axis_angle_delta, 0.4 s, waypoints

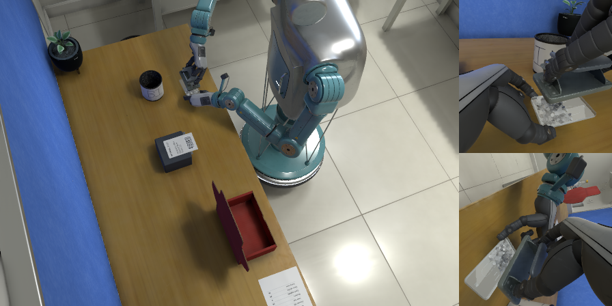R 468 -103 98, 49 10 -86, -14 99 4, 44, tips 13 7 126, 16 87 126, 6 46 60. L 469 -55 27, 12 -70 -71, -99 -15 -2, 34, tips 15 -13 125, 16 -80 125, 6 -45 63. Base. Camera 670 928 1600, -16 -40 -90, -97 25 6

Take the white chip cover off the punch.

right position: -0.1 0.2 2.9; rotation: -0.99 0.06 0.14 2.2; gripper: 2.9; thumb: 0.7 5.8 -1.9; index: 0.5 -5.6 -1.9; middle: 0.0 -0.1 0.1
left position: 0.0 0.0 1.1; rotation: -0.23 0.10 -0.97 0.8; gripper: 1.9; thumb: 0.3 -2.7 -0.6; index: 0.2 2.7 -0.6; middle: 0.0 0.0 0.0
base: 0.0 0.0 0.0
